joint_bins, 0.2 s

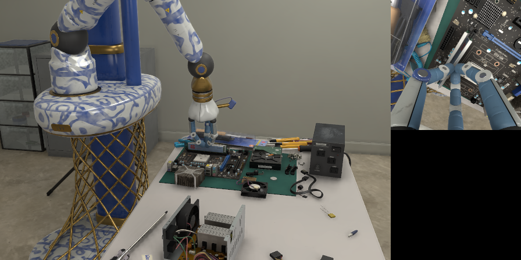R joints -62 48 27 113 -25 25 107, 55 419 46, -17 1 -98, 98 -5 -18, 1, tips 0 -12 147, 7 3 148, -6 3 148. Torso joints 469. Camera 1198 653 497, -92 -21 -33, -22 98 -1

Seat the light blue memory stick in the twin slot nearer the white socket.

131 124 132 130 127 131 130 35 128 122 128 135 132 128 121 132 128 128
